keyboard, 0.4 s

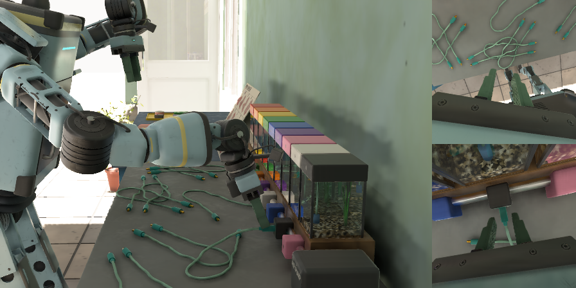R 108 403 1201, 38 92 2, 7 -1 -100, 30. L -242 121 1660, 20 98 -8, -39 0 -92, 30. Base. Camera 1294, 0 19 98, 100 -1 0

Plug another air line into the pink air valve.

R> a67 r20 s10 q24
